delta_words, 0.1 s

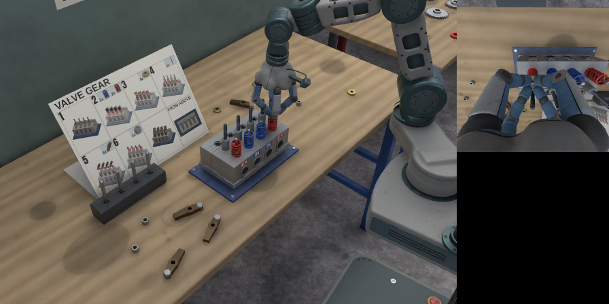R 121 827 1106, -1 100 0, -100 -1 -3, 11, tips 0 -16 155, 15 0 155, 0 14 155, -15 0 156. Base. Camera 996, -1 67 75, 100 1 0

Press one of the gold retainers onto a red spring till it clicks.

R right 1 tipaway 0 close 11t500499501i499500499m500500499r500500499 B500500500
